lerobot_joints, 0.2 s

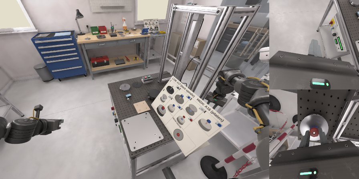R joints 79 51 -100 30 -75 13 128, 513 -666 864, 0 1 -100, 84 54 0, 30. L joints 35 53 -31 118 -69 -42 -75, 557 330 943, 65 -16 -74, -24 -97 0, 0. Torso joints 773. Base. Camera 132 -17 1478, 74 -16 -65, -21 -98 0
{"right_j1.pos": 78.7, "right_j2.pos": 51.5, "right_j3.pos": -99.9, "right_j4.pos": 30.0, "right_j5.pos": -74.5, "right_j6.pos": 12.8, "right_j7.pos": 128.2, "right_grip.pos": 28, "left_j1.pos": 34.8, "left_j2.pos": 52.9, "left_j3.pos": -31.3, "left_j4.pos": 118.4, "left_j5.pos": -69.2, "left_j6.pos": -42.3, "left_j7.pos": -74.7, "left_grip.pos": 0, "t1.pos": 773.2, "forward.pos": 0.0, "left.pos": 0.0, "turn_left.pos": 0.0}

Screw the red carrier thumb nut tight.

{"right_j1.pos": 77.1, "right_j2.pos": 50.8, "right_j3.pos": -93.7, "right_j4.pos": 26.9, "right_j5.pos": -76.6, "right_j6.pos": 8.5, "right_j7.pos": 149.0, "right_grip.pos": 41, "left_j1.pos": 34.8, "left_j2.pos": 52.9, "left_j3.pos": -31.3, "left_j4.pos": 118.4, "left_j5.pos": -69.2, "left_j6.pos": -42.3, "left_j7.pos": -74.7, "left_grip.pos": 0, "t1.pos": 773.1, "forward.pos": 0.0, "left.pos": 0.0, "turn_left.pos": 0.0}
